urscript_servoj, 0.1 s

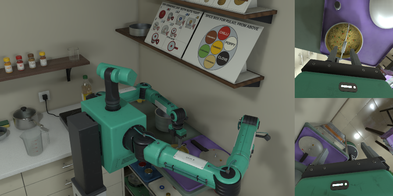R joints 96 76 -85 104 -86 100 -112, 518 -482 1154, -1 0 -100, -64 -77 1, 110. L joints 83 12 -91 108 82 -90 98, 453 -57 1025, 1 1 -100, 5 -100 -1, 42. Torso joints 726. Base. Camera -579 -1161 2109, 53 72 -46, 81 -59 0
servoj([1.6692, 1.3275, -1.4797, 1.8135, -1.5042, 1.7528, -1.9521]) # right
rq_move(0) # right
servoj([1.4526, 0.2117, -1.5880, 1.8765, 1.4374, -1.5717, 1.7151]) # left
rq_move(158) # left
set_torso([0.726])
set_base([0.000, 0.000, 0.0000])

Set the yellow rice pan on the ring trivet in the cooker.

servoj([1.4164, 0.2173, -1.6152, 1.8637, 1.3963, -1.5388, 1.6666]) # left
set_base([0.000, 0.000, -0.0003])
